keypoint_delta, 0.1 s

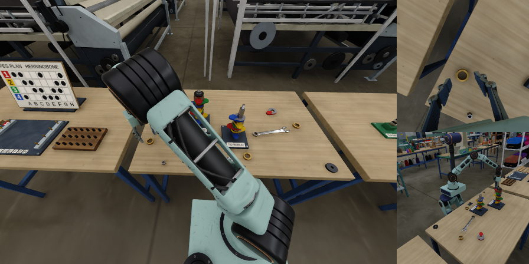R -275 577 436, 0 100 0, 74 0 67, 67. Base. Camera 1488, 0 78 62, 100 0 0

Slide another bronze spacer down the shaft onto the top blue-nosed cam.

R500521499499499499499499499 B500500500
